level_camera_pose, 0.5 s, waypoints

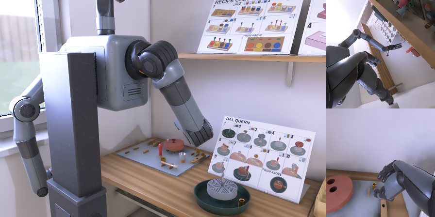R 181 489 1377, -22 90 37, 85 0 52, 32, tips 17 23 123, 26 71 125, 6 72 125, -15 73 121. L -373 500 1178, 33 -32 89, -89 22 41, 96, tips 17 13 122, 29 -106 123, 6 -107 125, -18 -107 121. Base. Camera 614, 0 23 97, 100 0 0
R545622594478590537585500552032t500500500i500500500m500500500r500500500 L407625544533468589411522541096t500500500i500500500m500500500r500500500 B500500500

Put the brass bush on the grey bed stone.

R552633600483592534584495554036t500498501i500502500m500501500
